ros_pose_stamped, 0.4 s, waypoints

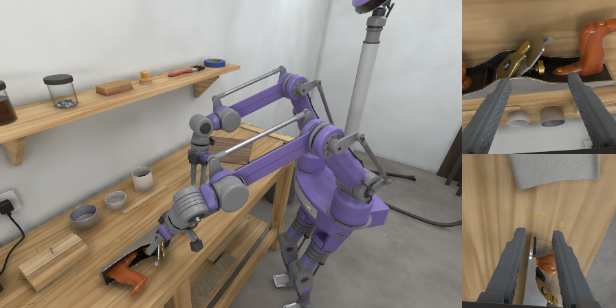R 571 46 125, 10 10 -99, -73 68 0, 32. L 700 303 116, 41 -33 -85, 68 73 4, 68. Camera 602 847 735, -17 -84 -51, -98 18 3
right_pose: {position: {x: 0.5711, y: 0.0464, z: 0.1246}, orientation: {x: -0.399, y: 0.914, z: 0.027, w: 0.067}}
right_gripper: {position: 0.0320}
left_pose: {position: {x: 0.6999, y: 0.3033, z: 0.1159}, orientation: {x: 0.360, y: 0.893, z: -0.079, w: 0.259}}
left_gripper: {position: 0.0684}

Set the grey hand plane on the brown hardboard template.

right_pose: {position: {x: 0.6283, y: 0.1038, z: 0.0962}, orientation: {x: -0.380, y: 0.921, z: 0.035, w: 0.080}}
left_pose: {position: {x: 0.7696, y: 0.3525, z: 0.0885}, orientation: {x: 0.272, y: 0.914, z: -0.086, w: 0.288}}
